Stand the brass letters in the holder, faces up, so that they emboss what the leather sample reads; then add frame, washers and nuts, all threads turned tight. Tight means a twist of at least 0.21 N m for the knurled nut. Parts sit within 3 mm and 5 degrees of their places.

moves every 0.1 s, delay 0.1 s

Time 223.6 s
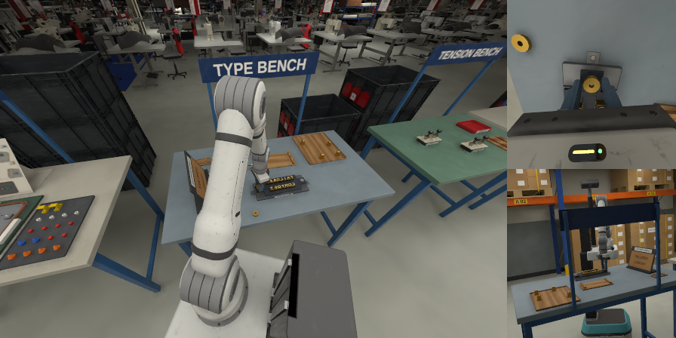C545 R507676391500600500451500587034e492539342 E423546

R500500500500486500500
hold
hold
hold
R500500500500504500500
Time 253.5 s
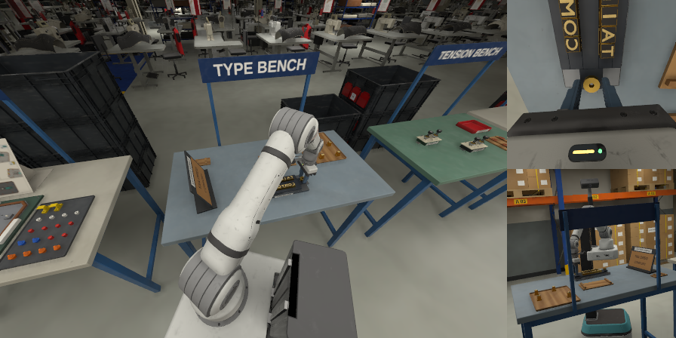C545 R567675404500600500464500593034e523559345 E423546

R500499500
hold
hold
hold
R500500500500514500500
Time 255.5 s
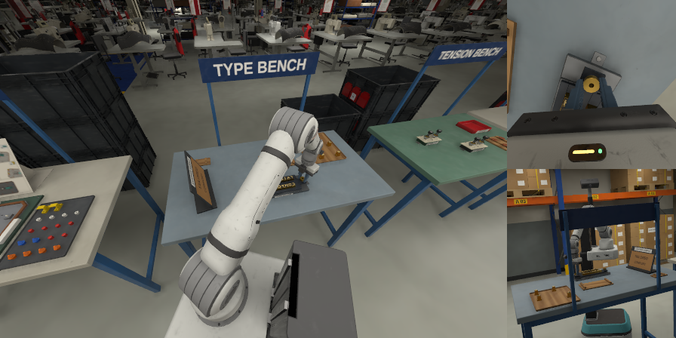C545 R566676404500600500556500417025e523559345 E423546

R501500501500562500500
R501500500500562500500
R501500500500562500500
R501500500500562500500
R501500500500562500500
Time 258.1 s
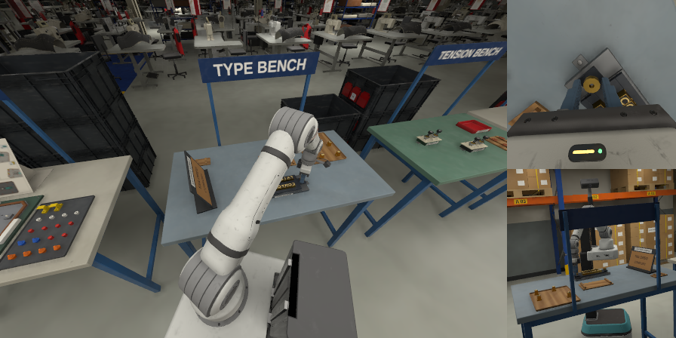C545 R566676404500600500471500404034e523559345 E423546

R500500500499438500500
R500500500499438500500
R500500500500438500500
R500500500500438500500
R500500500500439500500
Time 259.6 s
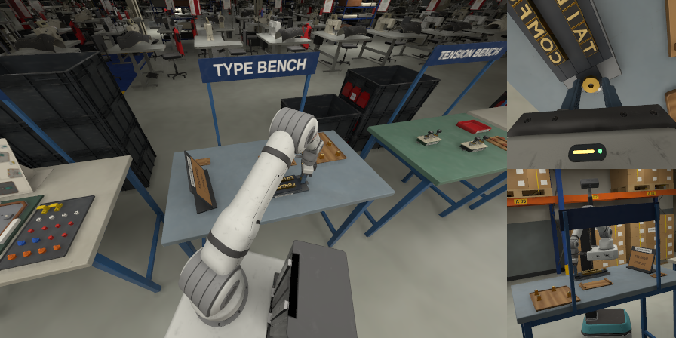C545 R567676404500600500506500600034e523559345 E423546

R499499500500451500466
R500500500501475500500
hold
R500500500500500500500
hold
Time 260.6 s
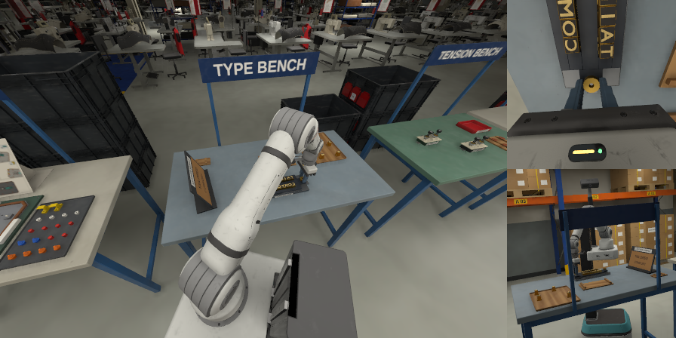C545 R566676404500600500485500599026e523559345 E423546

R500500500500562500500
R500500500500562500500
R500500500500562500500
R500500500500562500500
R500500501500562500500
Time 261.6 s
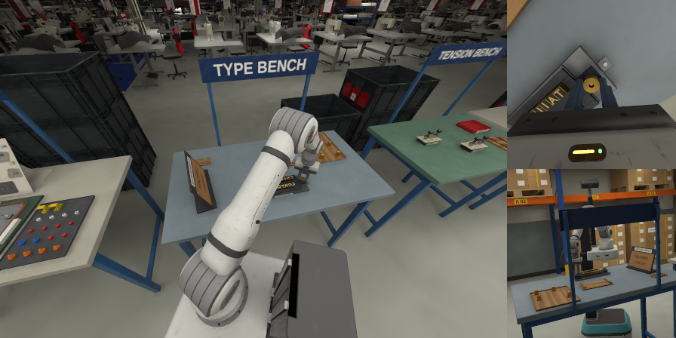C545 R566676404500600500586500450026e523559346 E423546

R501500501500562500500
R501500501500562500500
R501500500500562500500
R501500500500562500500
R501500500500562500500
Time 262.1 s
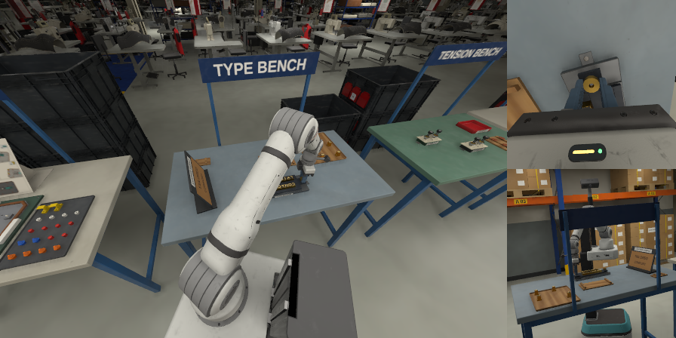C545 R566676404500600500492500400026e523559346 E423546

R501500500500562500500
R501500500500562500500
R501500500500562500500
R501500500500562500500
R500500500500562500500
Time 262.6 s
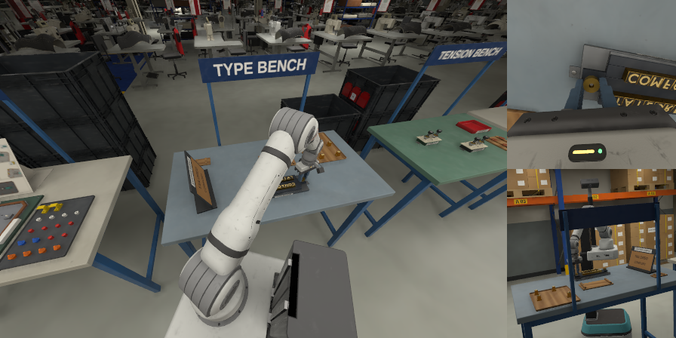C545 R566676404500600500407500464026e523559345 E423546

R500500500500549500500
R500500500500525500500
hold
hold
R500500500500500500510
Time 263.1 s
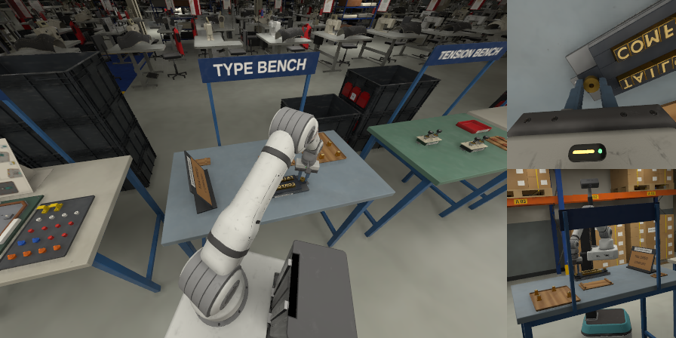C545 R566676404500600500402500519026e523559345 E423546

R500500500500500500508
hold
hold
R500500500500496500500
R500500500500475500500
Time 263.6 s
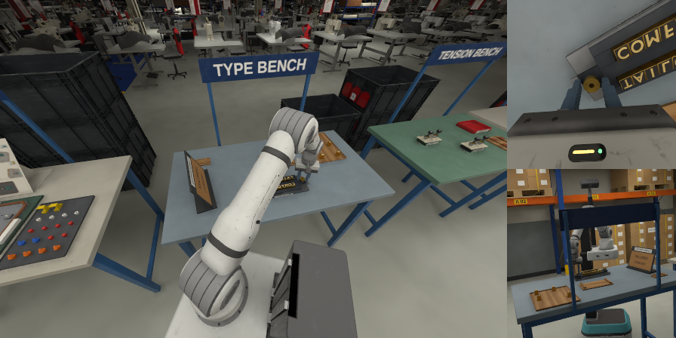C545 R566676404500600500402500518034e523559345 E423546

R500500500500452500500
R500500500500441500500
R500500500500439500500
R500499500500438500500
R500499500500438500500
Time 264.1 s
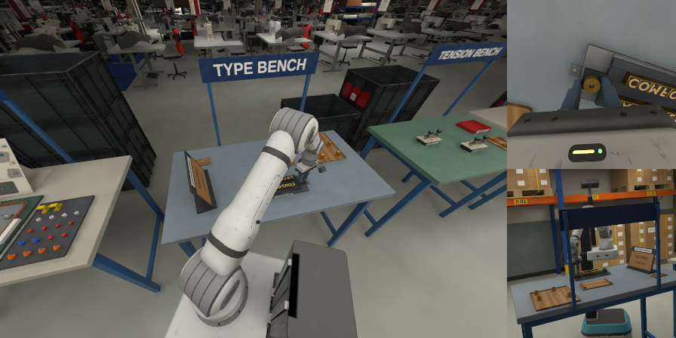C545 R566676404500600500424500435034e523559345 E423546

R500500500500438500500
R500500500500438500500
R499500500500438500500
R499499500500438500500
R500500500500438500500
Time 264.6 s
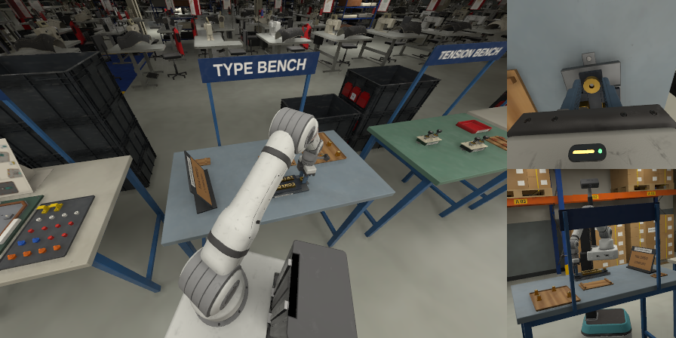C545 R566676404500600500527500404034e523559346 E423546

R500500500500438500500
R500500500500438500500
R500500500500438500500
R500500500500438500500
R500500500500438500500
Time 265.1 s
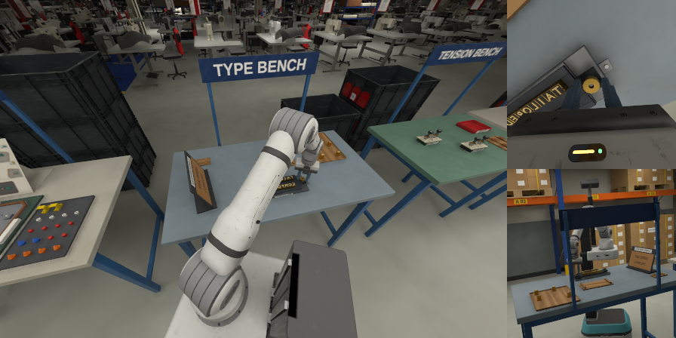C545 R566676404500600500598500483034e523559346 E423546

R500499500500438500500
R500499500500438500500
R500500500500438500500
R499500500500438500500
R499500500500439500500
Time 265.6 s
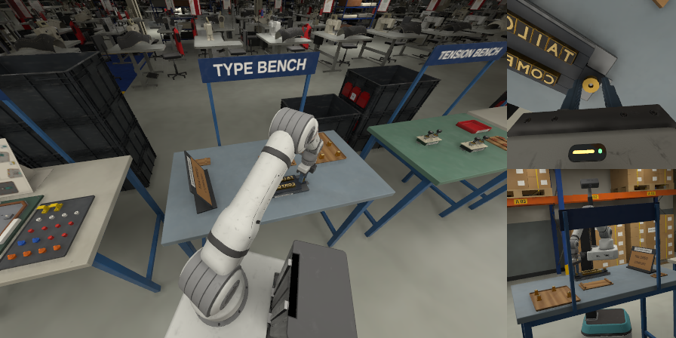C545 R567676404500600500558500581034e523559346 E423546

R500500500500439500500
R500500500500438500500
R500500500500442500466
R500500500501463500500
R500500500501486500500
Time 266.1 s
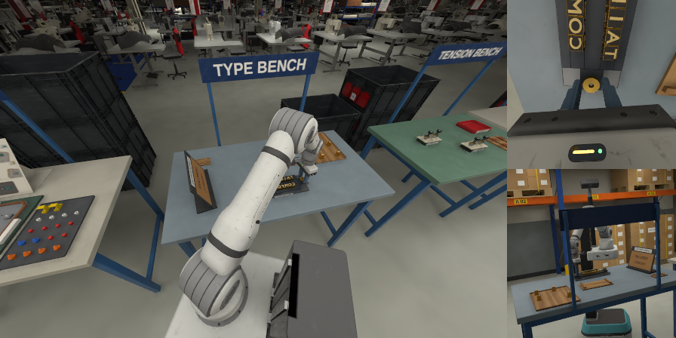C545 R566676404500600500458500591034e523559346 E423546

hold
R500499500500500500500
hold
R500499500500504500500
R500499500500525500500
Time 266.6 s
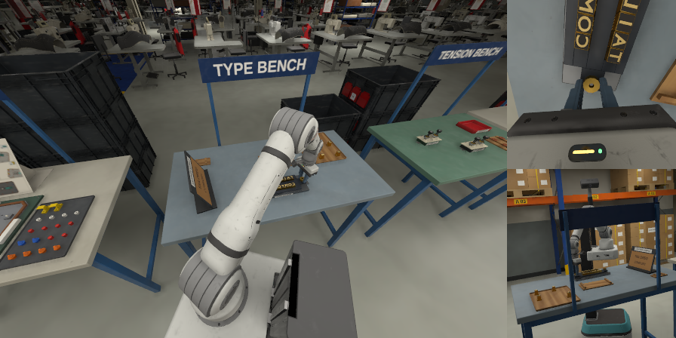C545 R566676404500600500453500588027e523559345 E423546

R500499500500548500500
R500499500500559500500
R500499500500561500500
R500499500500562500500
R500499500500562500500
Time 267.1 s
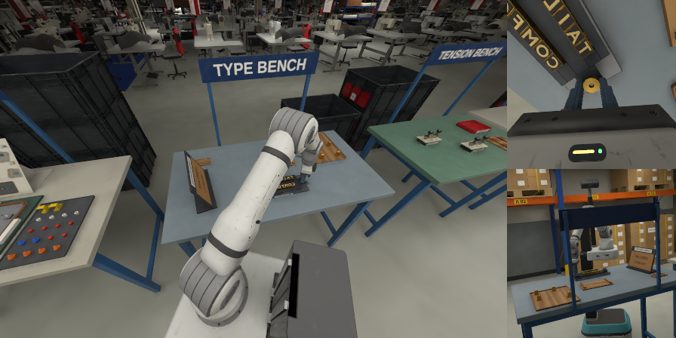C545 R566676404500600500540500592027e523559345 E423546

R500499501500562500500
R500499501500562500500
R500500501500562500500
R500500501500562500500
R500500501500562500500
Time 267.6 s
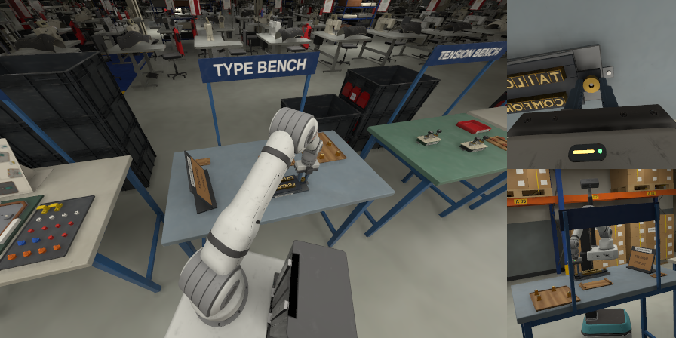C545 R566676404500600500600500504027e523559346 E423546

R500500501501562500500
R500500501501562500500
R501500501500562500500
R501500501500562500500
R501500501500562500500
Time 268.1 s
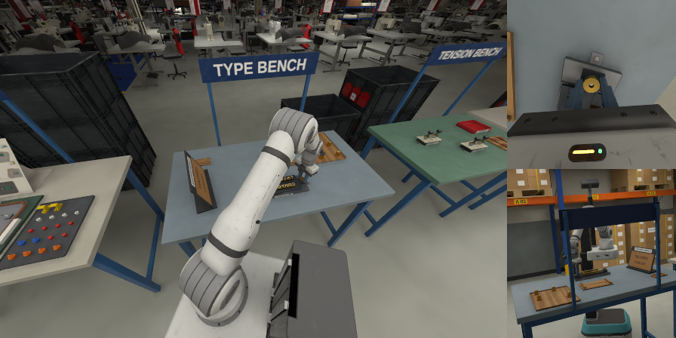C545 R566676404500600500547500412027e523559346 E423546

R501500501500562500500
R501500500500562500500
R501500500500562499500
R501499500500562499500
R501499500500562500500
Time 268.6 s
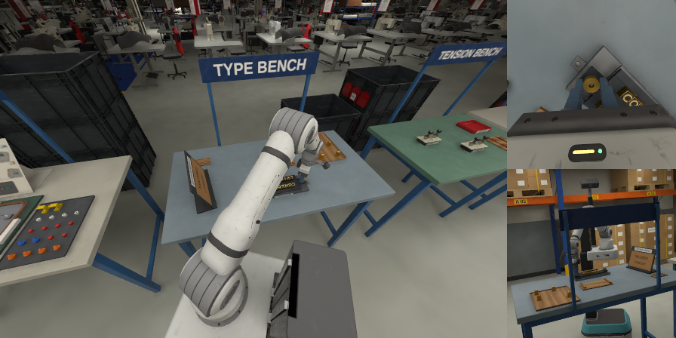C545 R566676404500600500440500420027e523559346 E423546

R501499500500562500500
R501499500500562500500
R501499500500558500500
R500499500500537500500
R500499500500515500500
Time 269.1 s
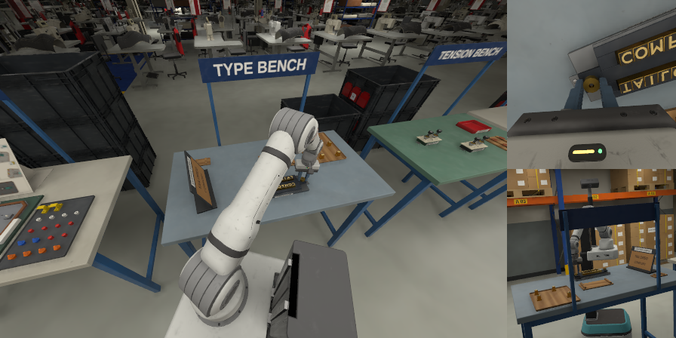C545 R566676404500600500401500513027e523559346 E423546

hold
hold
R500499500500500500510
R500499500500500500507
hold
R500500499
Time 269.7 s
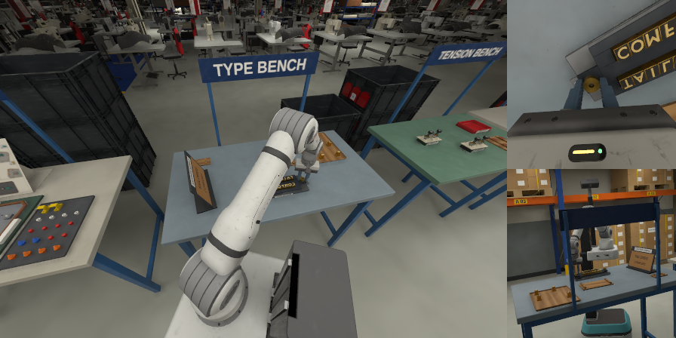C545 R566676404500600500402500519032e523559346 E423546

R500501499500495500500
R500500500500475500500
R500500500500452500500
R499500500500441500500
R499500500500439500500
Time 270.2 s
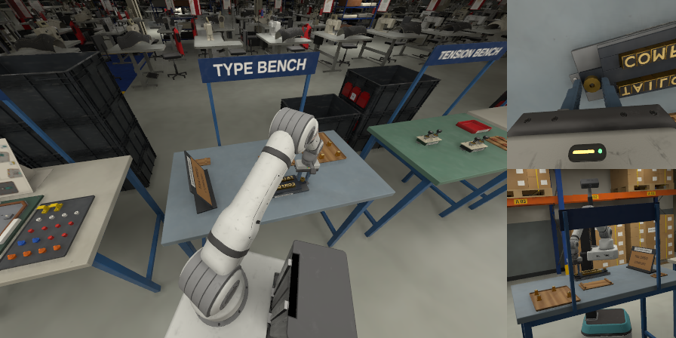C545 R567676404500600500401500484034e523559346 E423546

R500500500500438500500
R500500500500438500500
R500500500500438500500
R500499500500438500500
R500499500500438500500
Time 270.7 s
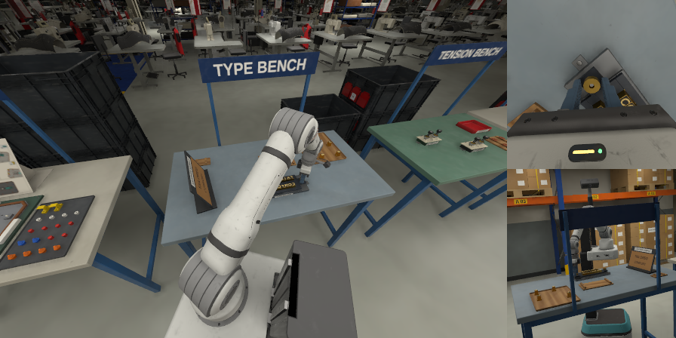C545 R566676404500600500482500402034e523559346 E423546

R500500500500438500500
R500500500500438500500
R500500500500438500500
R500500500500438500500
R499500500500438500500
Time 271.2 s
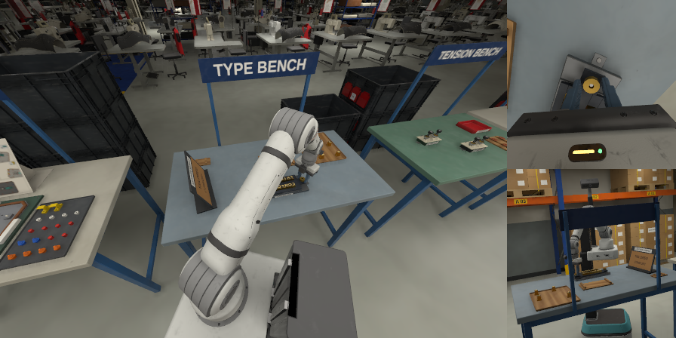C545 R567676404500600500581500441034e523559346 E423546

R499500500500438500500
R500500500500438500500
R500500500500438500500
R500500500500438500500
R500499500500438500500
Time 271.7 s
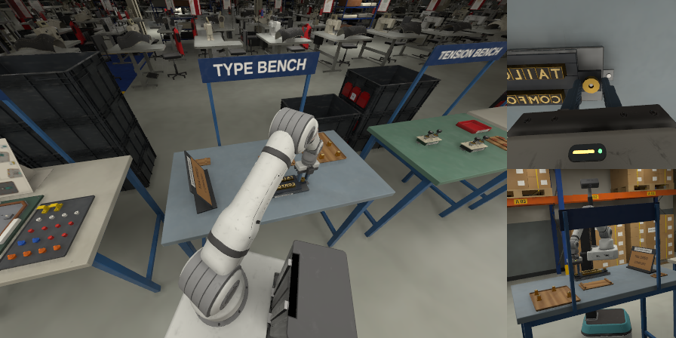C545 R566676404500600500593500538034e523559346 E423546

R500499500500438500500
R500500500500439500500
R500500500500439500500
R500500500500438500500
R500499500501442500466
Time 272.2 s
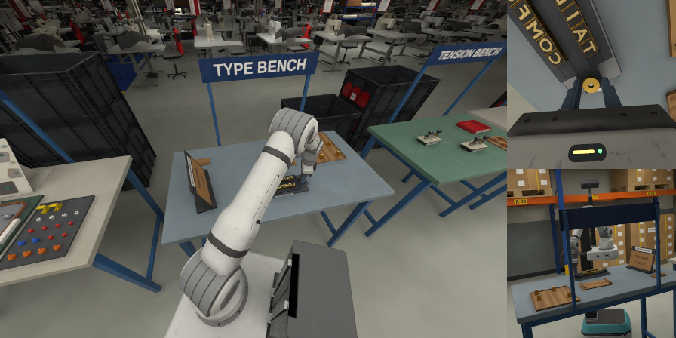C545 R566676404500600500507500600034e523559346 E423546

R500500500501463500500
R500500500500486500500
hold
R500500500500504500500
R500500500500525500500
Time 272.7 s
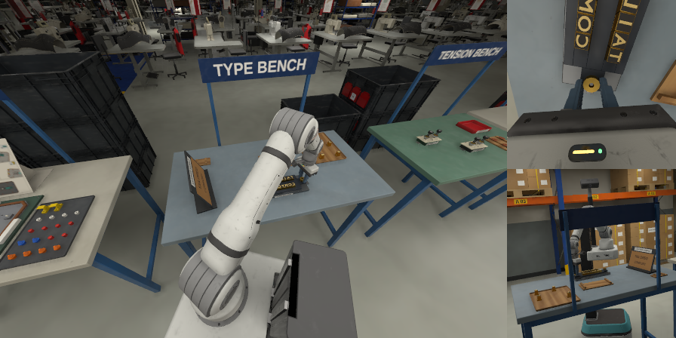C545 R566676404500600500453500588027e523559346 E423546

R500500500500547500500
R500500500500558500500
R499500500500561500500
R499500500500561500500
R500500500500561500500
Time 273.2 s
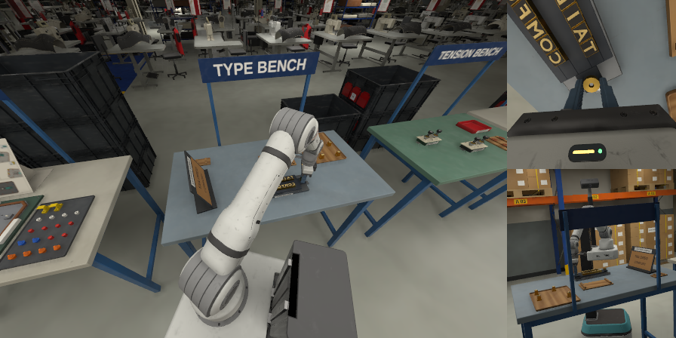C545 R566676404500600500529500596027e523559345 E423546

R500500501500561500500
R500500501500561500500
R500500501500561500500
R500500501500562500500
R500500501500562500500
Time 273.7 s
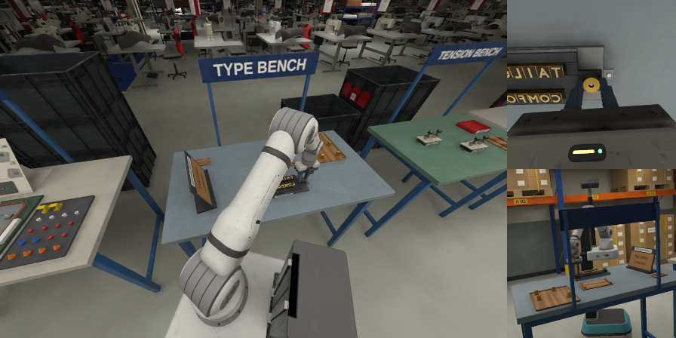C545 R566676404500600500598500517027e523559346 E423546

R500500501500561500500
R500500501500561500500
R501500501500561500500
R501500501500561500500
R501500501500561500500
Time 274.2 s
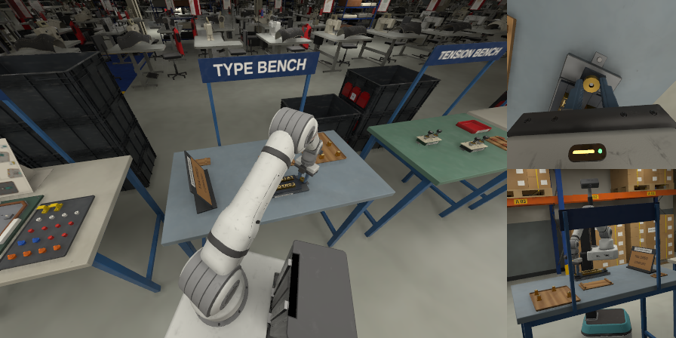C545 R566676404500600500559500419027e523559346 E423546

R501500501500561500500
R501500500500557500500
R500500500500537500500
R500500500500515500500
hold
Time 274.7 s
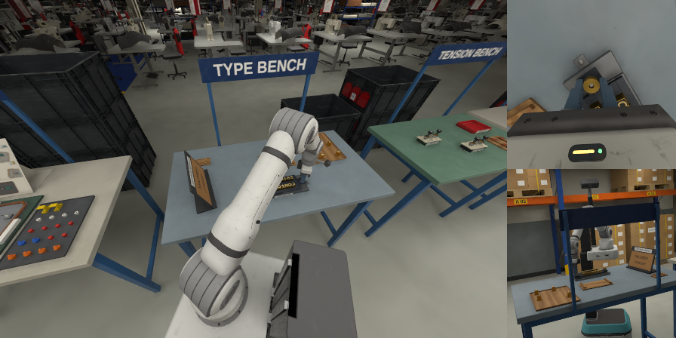C545 R566676404500600500467500406026e523559346 E423546

hold
R500500500500523500500
R500500500500546500500
R500500500500556500500
R500500501500554500500
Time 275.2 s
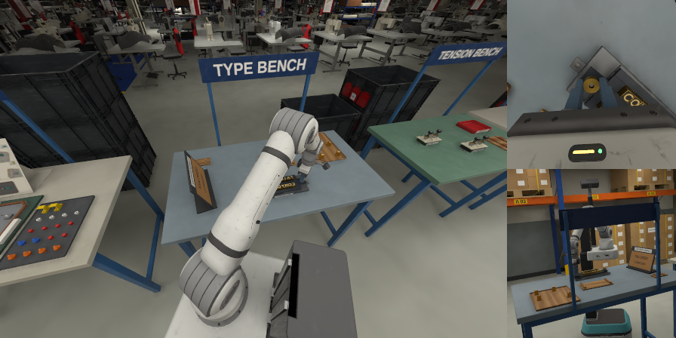C545 R566676404500600500431500428027e523559346 E423546

R500500501500539500500
R500500501500521500500
R500500500500508499500
hold
R500500500500500500500
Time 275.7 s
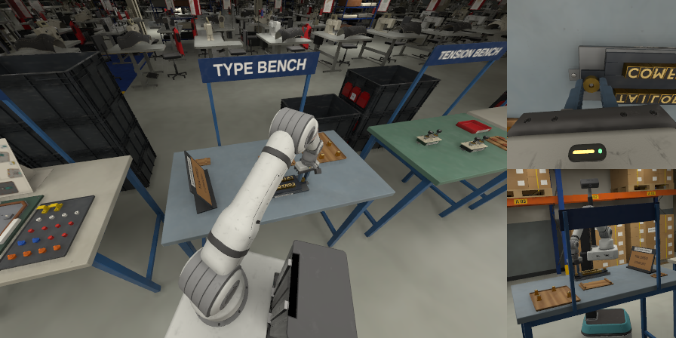C545 R566676404500600500405500468026e523559346 E423546

hold
R500500500500500500500
hold
R500500500500500500510
R500500500500500500508
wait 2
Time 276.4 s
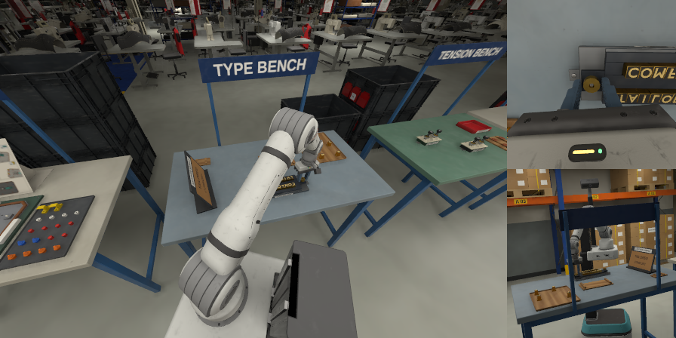C545 R566676404500600500405500469034e523559346 E423546

R500500500500496500500
R500500500500475500500
R500500500500452500500
R500499500500441500500
R500499500500438500500
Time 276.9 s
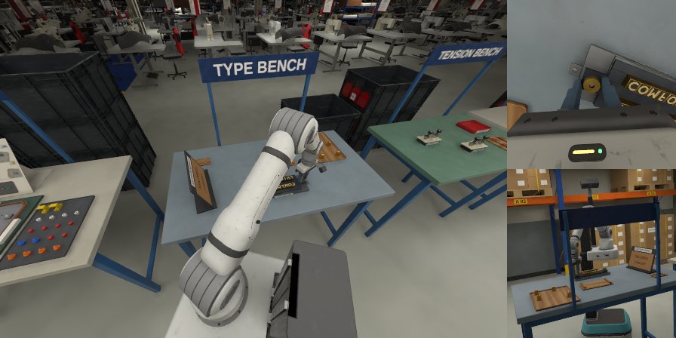C545 R566676404500600500429500430034e523559346 E423546

R500500500500438500500
R500500500500438500500
R500500500500438500500
R500500500500438500500
R500500500500438500500
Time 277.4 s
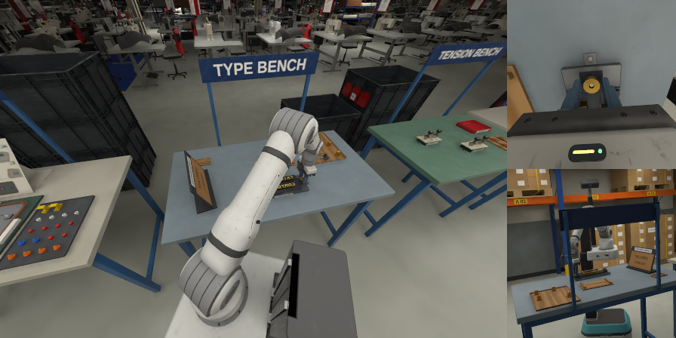C545 R566676404500600500543500410034e523559346 E423546

R500500500500438500500
R500500500500438500500
R499500500500442500466
R499499500500463500500
R500499500
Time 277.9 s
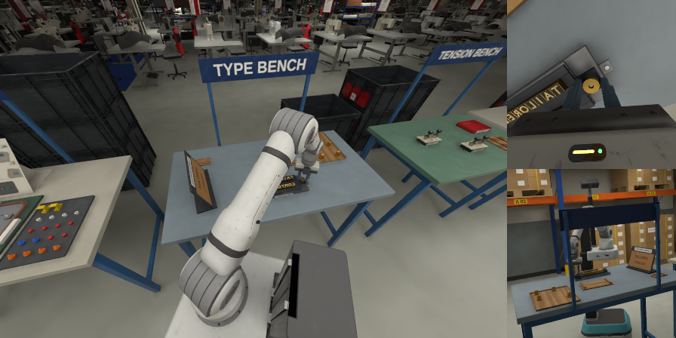C545 R566676404500600500599500483028e523559346 E423546

R500499500500498500500
R500499500500504500500
R500499500500524500500
R500499500500542500500
R500499500500534500500
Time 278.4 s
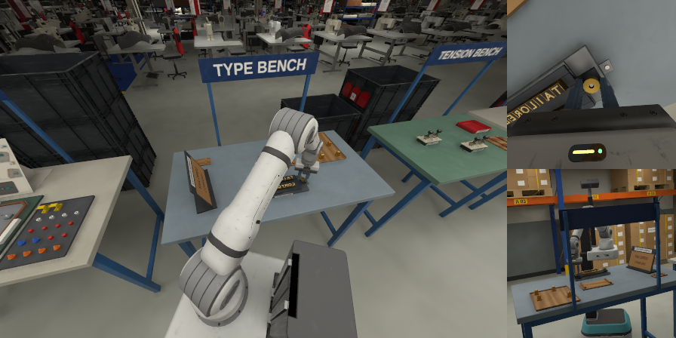C545 R566676404500600500594500466027e523559346 E423546

R500500500500514500500
hold
hold
R500500500500523500500
R500500500500545500500
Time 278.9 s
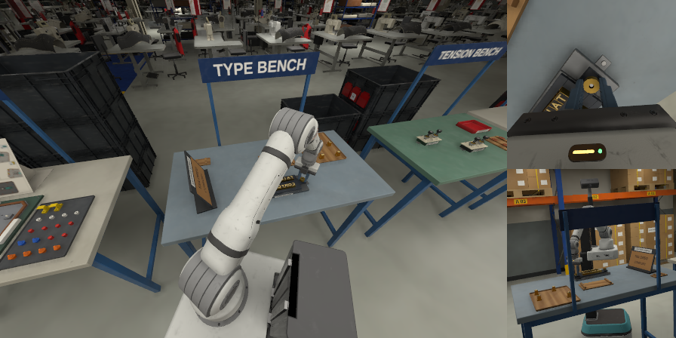C545 R566676404500600500584500445026e523559346 E423546

R500500500500556500500
R500500500500554500500
R499500500500539500500
R499500500500521500500
R500500500500508500500
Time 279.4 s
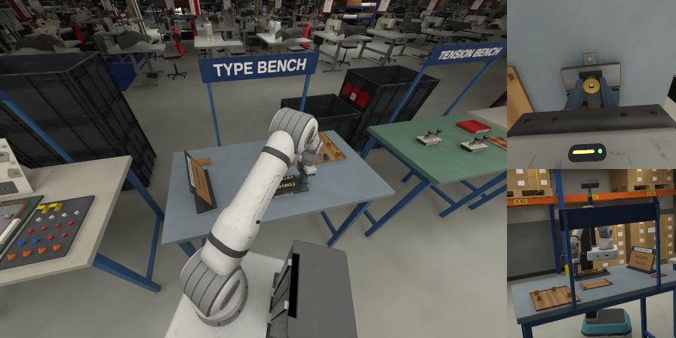C545 R566676404500600500517500401026e523559346 E423546

hold
hold
R500500500500501500514
hold
hold
hold
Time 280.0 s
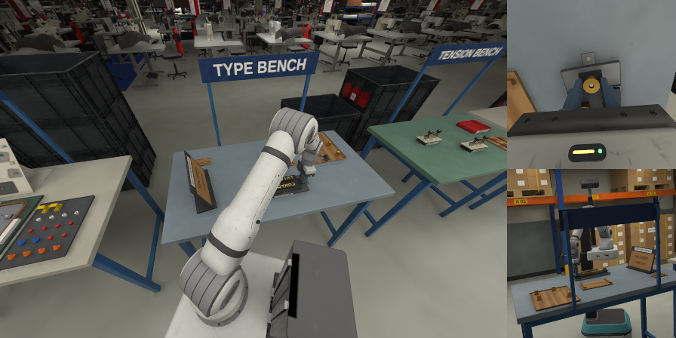C545 R566676404500600500513500401034e523559346 E423546

hold
hold
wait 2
R500492500
R499483500
R498469497
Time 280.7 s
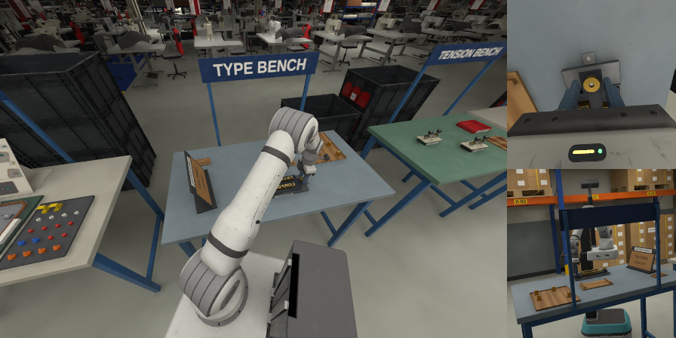C545 R566674404500600500513500401040e523559345 E423546

R494458492
R488453483
R482456475
R480463473
R483471477
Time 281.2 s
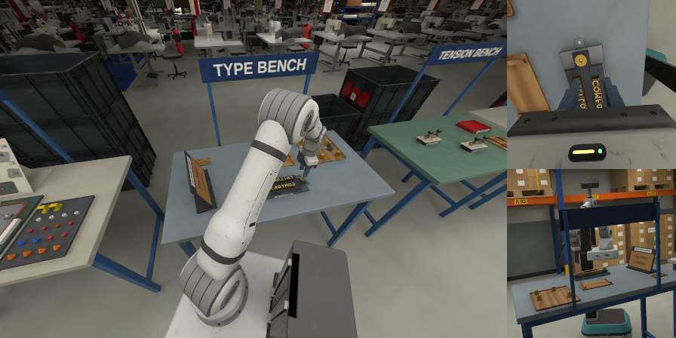C545 R561653396500600500513500401040e516544336 E423546

R488480484
R493488490
R496495495
hold
hold
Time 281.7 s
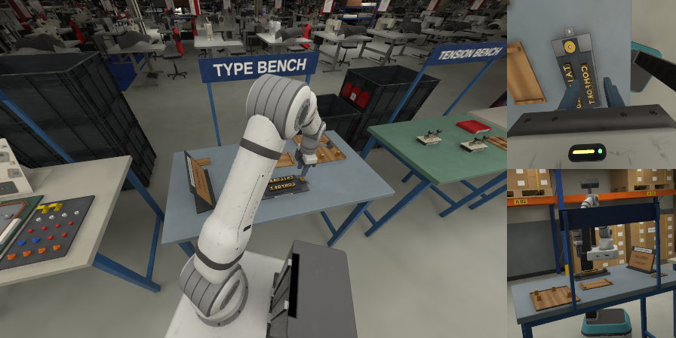C545 R556646390500600500513500401040e510535328 E423546

hold
R500499500
hold
hold
hold
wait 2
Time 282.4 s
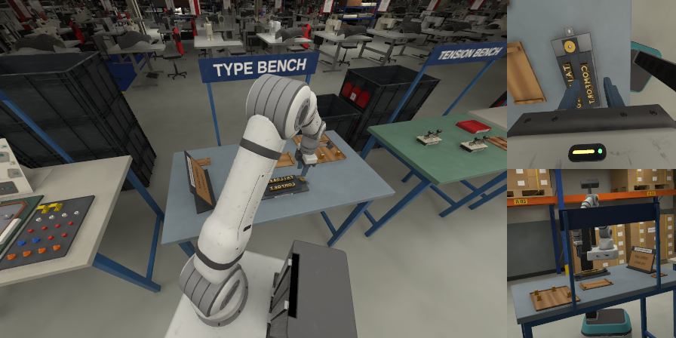C545 R556645390500600500513500401040e510535328 E423546

hold
hold
R500500500
hold
hold
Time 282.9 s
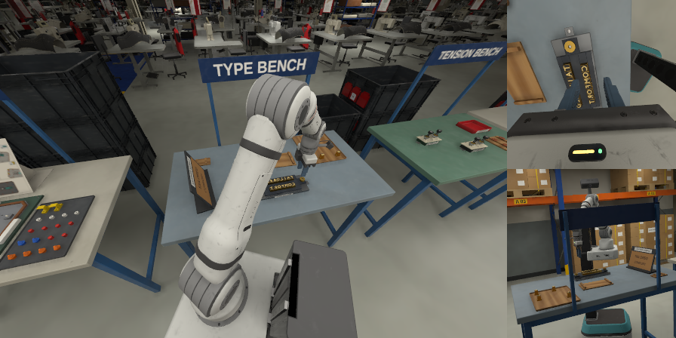C545 R556645390500600500513500401040e510535328 E423546

done
